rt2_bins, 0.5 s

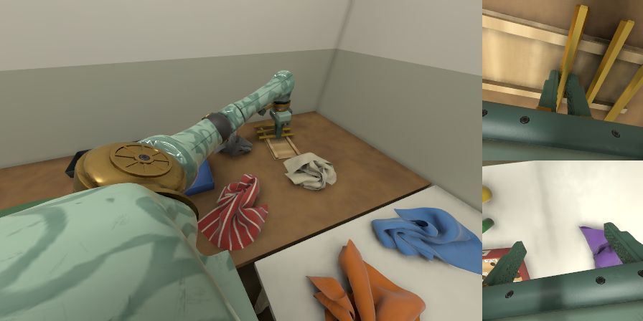R 302 -360 182, 0 1 -100, 0 100 1, 110. L 603 524 27, 7 -2 -100, 29 96 0, 14. Base. Head 62 42. Camera 183 74 412, 35 66 -67, 88 -47 0

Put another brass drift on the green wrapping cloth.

0 128 128 128 128 128 128 0 127 128 161 128 128 128 234 128 128 128 128 128
